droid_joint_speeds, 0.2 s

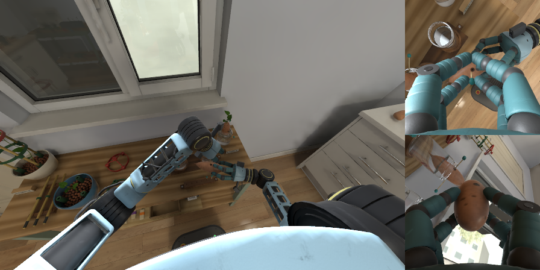R joints -23 10 10 93 111 -72 -156, 371 -152 181, 48 88 1, -63 34 70, 27, tips 19 -22 130, 19 21 131, -19 20 130, -19 -20 131. L joints 39 -3 -59 103 31 -98 105, 388 -140 299, 21 -36 -91, -85 -53 1, 0, tips 19 6 130, 19 -7 130, -19 -12 131, -19 10 131. Torso joints 832. Base. Camera 126 -22 766, 60 -17 -78, -27 -96 0

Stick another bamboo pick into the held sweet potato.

[0.00, 0.00, 0.00, 0.00, 0.00, 0.00, 0.00, 0.90, 0.000, 0.000, 0.000, 0.000, 0.000, 0.000, 0.000, 0.000, 0.000, 0.000, 0.000, 0.000, 0.02, -0.05, 0.00, -0.08, 0.02, -0.02, 0.00, 1.00, 0.000, 0.000, 0.000, 0.000, 0.000, 0.000, 0.000, 0.000, 0.000, 0.000, 0.000, 0.000, 0.000, 0.000, 0.000, 0.00]
